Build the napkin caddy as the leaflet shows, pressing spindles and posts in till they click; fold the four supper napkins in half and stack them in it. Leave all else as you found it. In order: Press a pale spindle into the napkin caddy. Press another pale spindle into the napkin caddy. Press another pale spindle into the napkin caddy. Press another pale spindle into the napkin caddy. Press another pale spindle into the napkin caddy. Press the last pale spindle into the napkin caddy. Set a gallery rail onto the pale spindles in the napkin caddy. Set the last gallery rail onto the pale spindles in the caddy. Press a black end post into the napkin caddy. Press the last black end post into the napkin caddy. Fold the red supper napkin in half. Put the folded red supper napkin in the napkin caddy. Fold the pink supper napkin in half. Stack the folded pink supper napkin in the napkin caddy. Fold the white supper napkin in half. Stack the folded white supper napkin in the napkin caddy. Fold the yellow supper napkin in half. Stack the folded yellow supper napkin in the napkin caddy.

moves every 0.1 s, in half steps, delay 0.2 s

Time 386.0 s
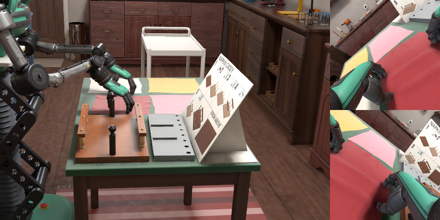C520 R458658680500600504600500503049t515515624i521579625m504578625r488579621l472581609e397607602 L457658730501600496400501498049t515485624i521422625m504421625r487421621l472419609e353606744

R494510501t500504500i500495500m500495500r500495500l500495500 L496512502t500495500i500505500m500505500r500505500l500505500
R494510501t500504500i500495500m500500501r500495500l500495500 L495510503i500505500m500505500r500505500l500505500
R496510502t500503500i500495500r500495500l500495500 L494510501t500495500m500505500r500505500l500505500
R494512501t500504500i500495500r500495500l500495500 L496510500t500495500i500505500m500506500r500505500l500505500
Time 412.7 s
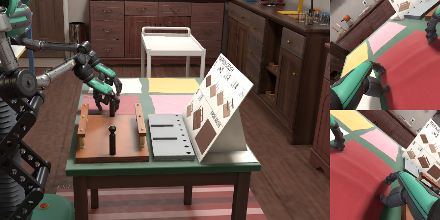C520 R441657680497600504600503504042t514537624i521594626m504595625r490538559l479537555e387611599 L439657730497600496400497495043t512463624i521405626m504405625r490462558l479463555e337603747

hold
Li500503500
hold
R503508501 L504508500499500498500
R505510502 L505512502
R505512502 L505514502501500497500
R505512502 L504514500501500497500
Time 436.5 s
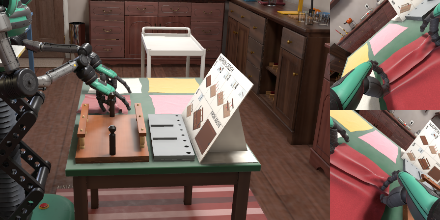C520 R444658681500600505600500505047t514537624i521560626m504640614r490538559l479537555e388610600 L441658730501600496400501496040t514460623i521449622m504360614r490462558l479463555e338604746

Ri500493496 Lt512485494
Ri500494497 Lt510489495
Lt510493497
Lt510496497
Lt508497497
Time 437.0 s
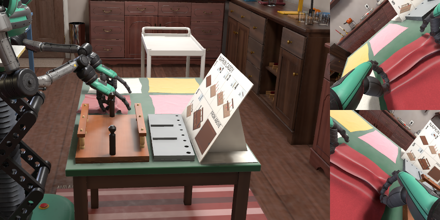C520 R444658681500600505600500505042t514536624i521548620m504640614r490538559l479537555e388610600 L441658730501600496400501496041t515460623i521448622m504360614r490462558l479463555e338604746

Lt502498499
Lt497499501
Lt496499501
hold
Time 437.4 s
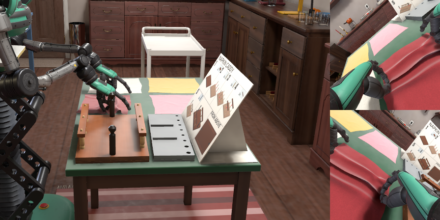C520 R444658681500600505600500505042t514536624i521547620m504640614r490538559l479537555e388610600 L441658730501600496400501496043t517463623i521450621m504360614r490462558l479463555e338604746

hold
Lt498498499
Lt498495498
Lt499493497
Lt499492497
Lt499491496
Lt500489496
Lt500487495
Lt501485494
R503502501 L504502503t501483494
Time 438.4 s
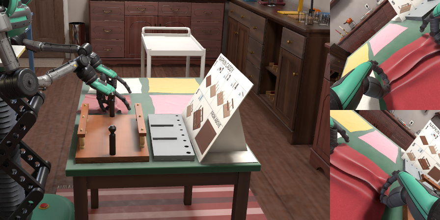C520 R444658681500600505600500505042t514536624i521547620m504640614r490538559l479537555e388610600 L441658730501600496400501496042t514463623i520451621m504360614r490462558l479463555e338604746

R503498501 L503498501t502481493
R503496501 L504494500t501492498
R503494501 L504494500t500500501
R503492501 L504492500t500502501
R504494503 L503494501t500502501
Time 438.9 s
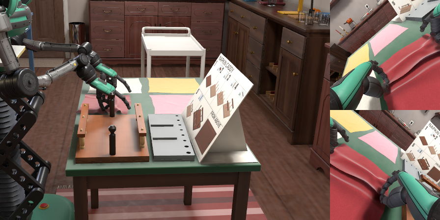C520 R444656681500600505600500505043t513535625i521546619m504640614r490538559l479537555e388610599 L441656730501600496400501496041t512461623i521450621m504360614r490462558l479463555e338603746

hold
R503502501
hold
hold
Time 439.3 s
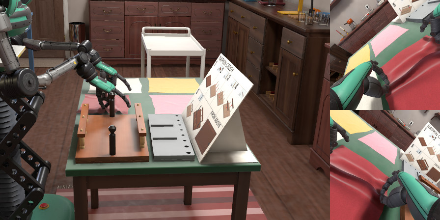C520 R444655681500600505600500505043t513535625i521546619m504640614r490538559l479537555e388610600 L441655731501600496400501496042t511465624i520454620m504360614r490462558l479463555e338603747

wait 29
R504498503 L504498500
R504492503 L504492500
R503488501 L503488501
R503488501 L503488501
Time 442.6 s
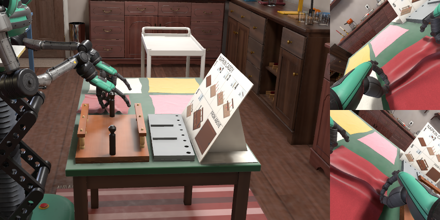C520 R444654681500600505600500505042t513535625i521545619m504640614r490538559l479537555e388610600 L441654730501600496400501496042t511465624i520454619m504360614r490462558l479463555e338603747

R504490500 L502490499
R503490501 L504490498
R503488501 L504490500
R503488501 L505490502
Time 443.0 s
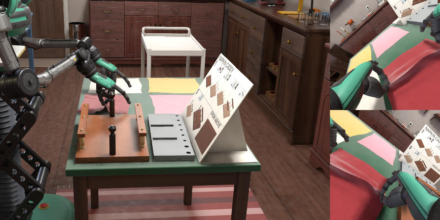C520 R444651681500600505600500505042t513535625i521545619m504640614r490538559l479537555e389610600 L441651730501600496400501496042t511465624i520454619m504360614r490462558l479463555e338603748

R504488503 L503490501
R504490503 L503488501
R503490501 L503488501
R503490501 L504490500
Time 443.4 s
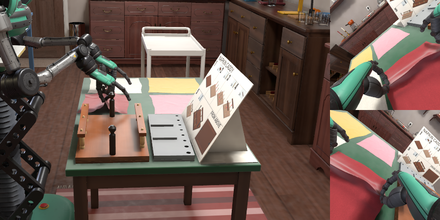C520 R444647681500600505600500505042t513535625i521545619m504640614r490538559l479537555e389610600 L441647730501600496400501496042t511465625i520455619m504360614r490462558l479463555e338602748

R503494501 L504496500
hold
hold
hold
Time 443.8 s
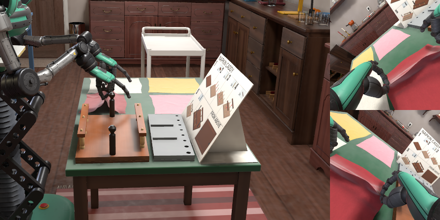C520 R444645681500600505600500505042t513535625i521545619m504640614r490538559l479537555e389610600 L441645730501600496400501496042t511465625i520455619m504360614r490462558l479463555e338602749

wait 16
Lm500512508
Lm499515509
Lm499515509
Lm499516507
Lm498517506
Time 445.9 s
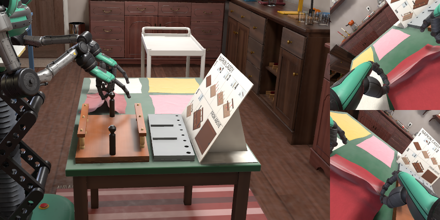C520 R444645681500600505600500505042t513535625i521545619m504640614r490538559l479537555e389610600 L441645730501600496400501496036t511465625i520455619m504372622r490462558l479463555e338602749

Lm498517505
Lm499517504
Lm500517503
Lm501517502
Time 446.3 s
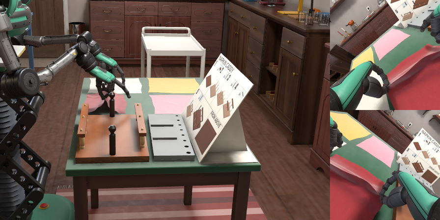C520 R444645681500600505600500505042t513535625i521545619m504640614r490538559l479537555e389610600 L441645730501600496400501496026t511465625i520455619m502393629r490462558l479463555e338602749

Lm501517500
Lm501517499
Lm501517498
Lm501516497
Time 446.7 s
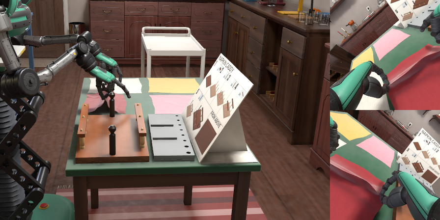C520 R444645681500600505600500505042t513535625i521545619m504640614r490538559l479537555e389610600 L441645730501600496400501496014t511465625i520455619m503416632r490462558l479463555e338602749

Lm501516496
Lm501515495
Rm500497502 Lm501515494
Rm500485509 Lm501512494
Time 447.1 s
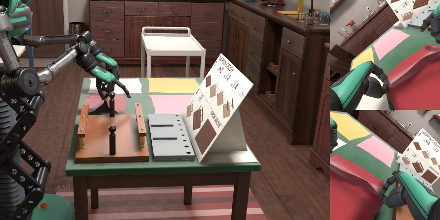C520 R444645681500600505600500505042t513535625i521545619m504640614r490538559l479537555e389610600 L441645730501600496400501496003t511465625i520455619m504439627r490462558l479463555e338602749

Rm500485509 Lm500508495
Rm499484508
Rm499484506
Rm498483506
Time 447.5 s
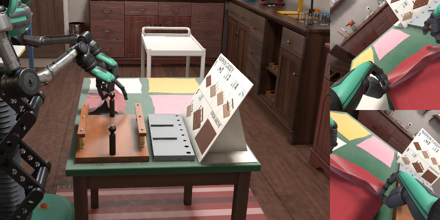C520 R444645681500600505600500505035t513535625i521545619m504625622r490538559l479537555e389610600 L441645730501600496400501496000t511465625i520455619m504451621r490462558l479463555e338602749

Rm498483504
Rm499483503
Rm500483502
Rm501483501
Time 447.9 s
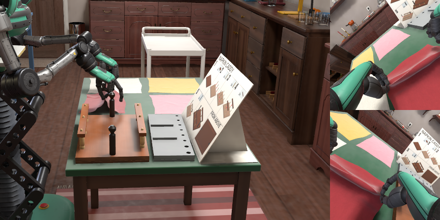C520 R444645681500600505600500505023t513535625i521545619m502601630r490538559l479537555e389610600 L441645730501600496400501496000t511465625i520455619m504451620r490462558l479463555e338602749

Rm501483500
Rm501483499
Rm501484497
Rm501484496
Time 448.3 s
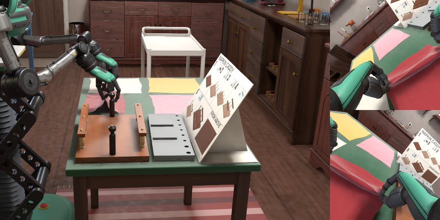C520 R444645681500600505600500505012t513535625i521545619m503579630r490538559l479537555e389610600 L441645730501600496400501496000t511465625i520455619m504451620r490462558l479463555e338602749

R504502503m501485495 L504502500
R505496502m501485494 L504496500
R505488502m501487495 L504490500
R505484502m500490496 L504484500
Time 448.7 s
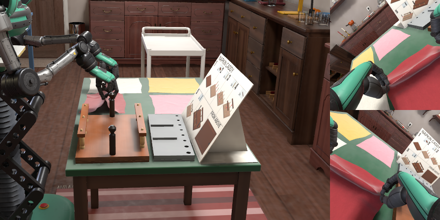C520 R444645681500600505600500505003t513535625i521545619m504561625r490538559l479537555e389610600 L441644730501600496400501496000t511465625i520455619m504451620r490462558l479463555e338602749

R507480501 L504480500
R507476501 L504476500
R507474501e500500496 L507476501
R507476501e502500495 L507476501
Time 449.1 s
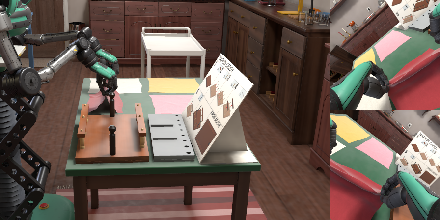C520 R445640681500600505600500505000t513535625i521545619m504549621r490538559l479537555e390610601 L441640730501600496400501496000t511465625i520455619m504451620r490462558l479463555e339601750

R508476503e499500498 L507474501
R506474504e498500501 L505474502
R505474502 L504474500
R507474501 L504476500
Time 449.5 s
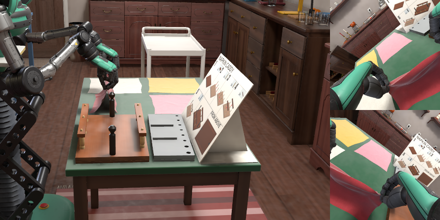C520 R446633681500600505600500505000t513535625i521545619m504549620r490538559l479537555e393609602 L442632731501600496400501495000t511465625i520455619m504451620r490462558l479463555e341601752

R508474503 L506476499
R508476503 L507474501
R508476503 L507474501
R507474501 L506474499
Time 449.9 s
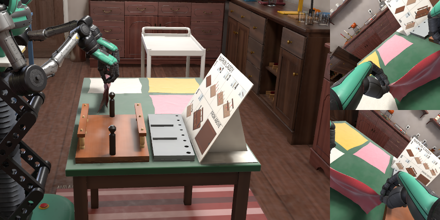C520 R447627681500600505600500505000t513535625i521545619m504549620r490538559l479537555e394608603 L442627730501600496400501496000t511465625i520455619m504451620r490462558l479463555e342600753

R505476502 L506478499
R505480502 L506482499
R505486502 L504486500
R505492502 L504492500
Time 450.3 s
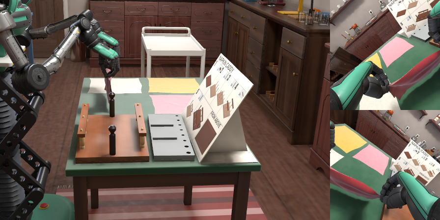C520 R447621681500600505600500505000t513535625i521545619m504549620r490538559l479537555e396608605 L443621731501600496400501495000t511465625i520455619m504451620r490462558l479463555e344600755

R505498502 L504498500
hold
hold
hold
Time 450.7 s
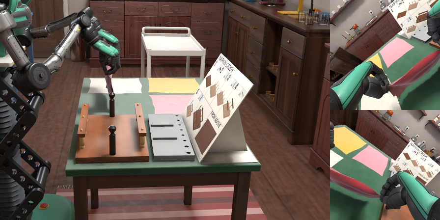C520 R448619681499600505600500505000t513535625i521545619m504549620r490538559l479537555e397607606 L443619731501600496400501496000t511465625i520455619m504451620r490462558l479463555e345599755

hold
hold
R503502501
hold
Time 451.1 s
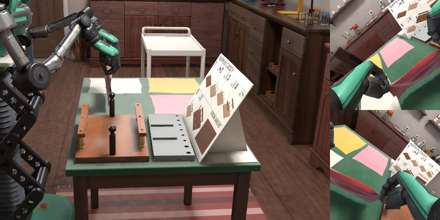C520 R448619681500600505600500505000t513535625i521545619m504549620r490538559l479537555e397607606 L443619731501600496400501496000t511465625i520455619m504451620r490462558l479463555e345599755

hold
hold
hold
hold
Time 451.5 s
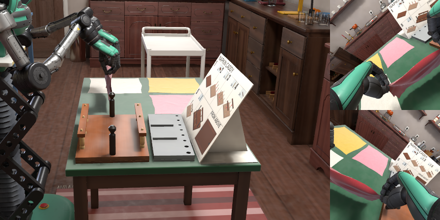C520 R448619681500600505600500505000t513535625i521545619m504549620r490538559l479537555e397607606 L443619731501600496400501496000t511465625i520455619m504451620r490462558l479463555e345599755

hold
hold
hold
hold
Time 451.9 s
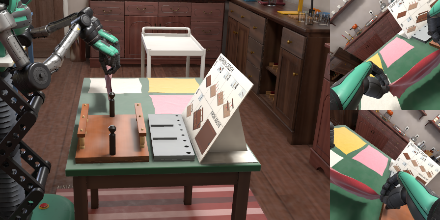C520 R448619681500600505600500505000t513535625i521545619m504549620r490538559l479537555e397607606 L443619731501600496400501496000t511465625i520455619m504451620r490462558l479463555e345599755

hold
R512502501 L515500499
R522500500 L524498499500502500500
R534498501500496500500 L534498496
R544496498 L543498496500502500500
R550494497500494500500 L551494494500504500500
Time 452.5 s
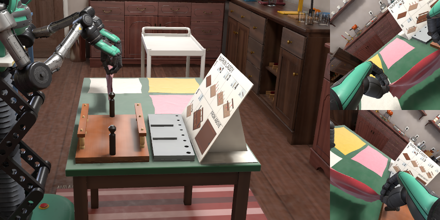C520 R450618681499600505600500505000t513535625i521545619m504549620r490538559l479537555e398607606 L445618731501600496400501496000t511465625i520455619m504451620r490462558l479463555e348599755

R555492497500494500500e521490492 L554492495500504500500
R555492497498494501500e531482486 L556492496500504500500
R556492496499494498500e538478478 L556494496
R556492496500494500500e538474474 L556494496500504500500
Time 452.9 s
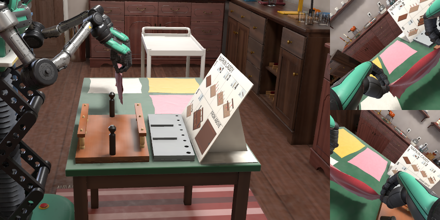C520 R461616680499600505600500509000t513535625i521545619m504549620r490538559l479537555e403604607 L455616729501600497400501499000t511465625i520455619m504451620r490462558l479463555e358600755

R555494497500494500500e537474477 L555494494
R555492497500494500500e535472476 L555492494499504498500
R554494495500494500500e532472475 L554494495
R552492492500494500500e522478478 L552492492500504500500
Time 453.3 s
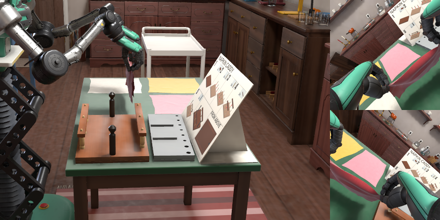C520 R472614679499600504599500514000t513535625i521545619m504549620r490538559l479537555e413597604 L467614728500600497400500502000t511465625i520455619m504451620r490462558l479463555e370599753

R546494485500494500500 L546496485500504500500
R538498478500496500500 L537498477
R532498470500496500500 L531498469500502500500
R524500463500494500500e486510464 L525500461500504500500
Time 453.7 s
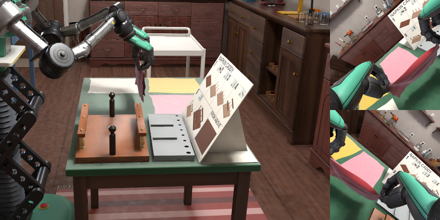C520 R482612676499600503598501518000t513535625i521545619m504549620r490538559l479537555e420591601 L477612725500600497400500505000t511465625i520455619m504451620r490462558l479463555e382597750

R519502457501494497500e481514458 L520502456
R512504453500496500500 L515504450500504500500
R512504449500496500500 L512504449
R512504449500494500500 L511504447501504497500
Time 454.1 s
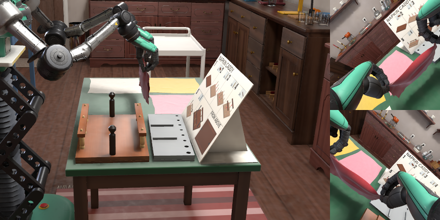C520 R486611666499600503598500522000t513535625i521545619m504549620r490538559l479537555e419592594 L481611715500600497400500508000t511465625i520455619m504451620r490462558l479463555e387597745

R512504449 L511504447
R510504450498496501500 L511504447500502500500
R510506450498494501500 L511504447499504503500
R512504449500494500500 L513504446500504500500
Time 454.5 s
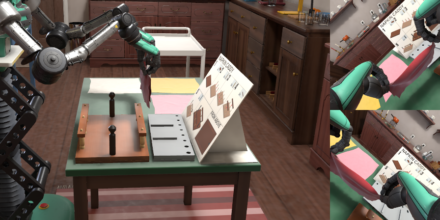C520 R487612655499600503597500526000t513535625i521545619m504549620r490538559l479537555e416592586 L482611704501600497400501510000t511465625i520455619m504451620r490462558l479463555e391598740

R512504449500496500500 L513504446500504500500
R511504447500496500500 L511506447
R511504447500496500500 L512504449500502500500
R512504449499496503500 L511504447500504500500
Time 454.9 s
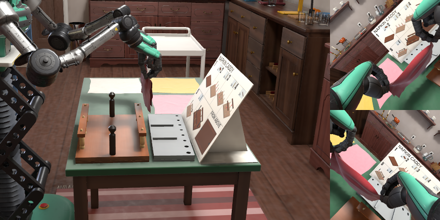C520 R489612643500600503596500529000t514535625i521545619m504549620r490538559l479537555e414591578 L484612692500600497401500513000t511465625i520455619m504451620r490462558l479463555e395597734

R512506449499494503500 L511504447500504500500
R512504449500494500500 L513504446e507498492
R512504449500496500500 L512504444500504500500e512492501
R512504449500496500500 L513504446e513488504
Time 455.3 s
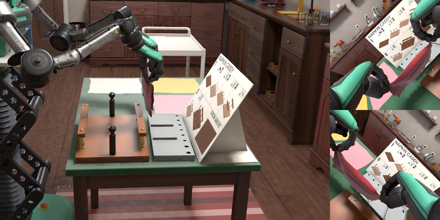C520 R490612632499600502594500533000t514535625i521545619m504549620r490538559l479537555e411590571 L485612681500600498401500515000t511465625i520455619m504451620r490462558l479463555e399596728

R511504447500496500500 L511504447500504500500e513486504
R511504447500496500500 L511504447e514484502
R513504446500496500500 L512504444500504500500e515486499
R513506446500496500500 L513504446e512492489
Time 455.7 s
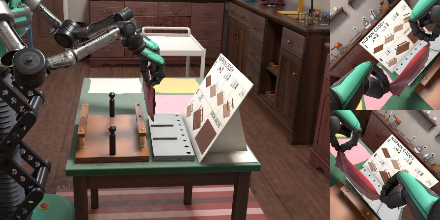C520 R491612622499600502593500536000t514535625i521545619m504549620r490538559l479537555e409588566 L487612671500600498401500517000t511465625i520455619m504451620r490462558l479463555e403593727

R513504446500496500500 L511506447500504500500e508498480
R513502446500496500500 L513504446
R513504446500496500500 L513504446500504500500
R513506446500496500500 L512504444
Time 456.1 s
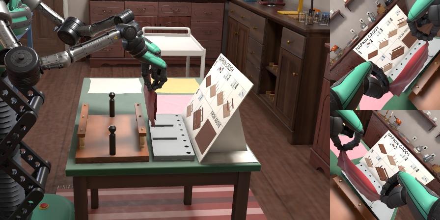C520 R493612611500600502592500539000t514535625i521545619m504549620r490538559l479537555e406586560 L488612659500600498402500520000t511465625i520455619m504451620r490462558l479463555e408589722

R513504446500496500500 L511504447500502500500
R513504451500496500500 L513504451500502500500
R512504458500496500500 L511504456499504498500e507490487
R510506466 L509504464e507490501
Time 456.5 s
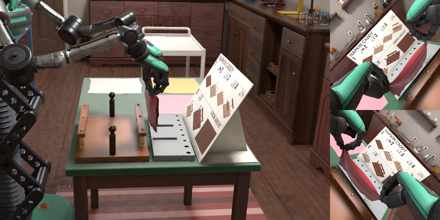C520 R495612598500600502590500543000t514535625i521545619m504549620r490538559l479537555e403582555 L490612647500600498402500522000t511465625i520455619m504451620r490462558l479463555e412586712

R510504475 L510502475e506494504
R508504485500500500500
L506504495
hold
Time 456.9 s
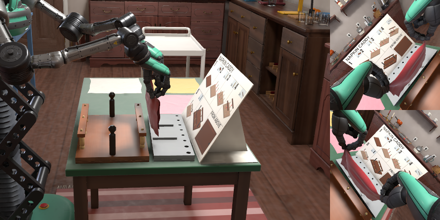C520 R495612593500600501590500544000t514535625i521545619m504549620r490538559l479537555e402581553 L491612641500600498403501523000t511465625i520455619m504451620r490462558l479463555e414583710

L506504499
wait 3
L508502498501500502500
hold
hold
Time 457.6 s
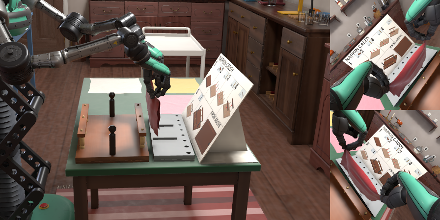C520 R495612593500600501590500544000t514535625i521545619m504549620r490538559l479537555e402581553 L491612641501600498403501523000t511465625i520455619m504451620r490462558l479463555e414583710

L505504497
hold
R505506497 L504506498
R501508497 L501508497
R498510496 L496510497
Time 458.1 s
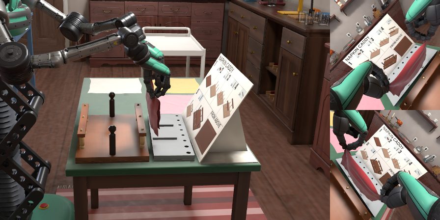C520 R495612593500600501590500544000t514535625i521545619m504549620r490538559l479537555e402581553 L491612641500600498403500523000t511465625i520455619m504451620r490462558l479463555e414582709

R496512496 L492512497
R492514497501498502500 L489514496
R489516496 L487516496
R488516495 L487518496
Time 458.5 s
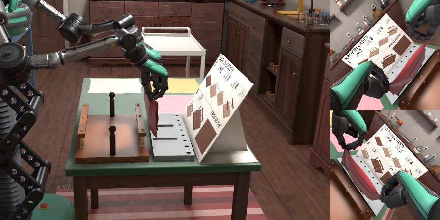C520 R493614592500600501590500544000t514535625i521545619m504549620r490538559l479537555e401582552 L488614641500600498403500523000t511465625i520455619m504451620r490462558l479463555e413584710

R488518495 L487516496
R488516495 L485516497
R488516495 L484516495499500503500
R487516496 L485516497
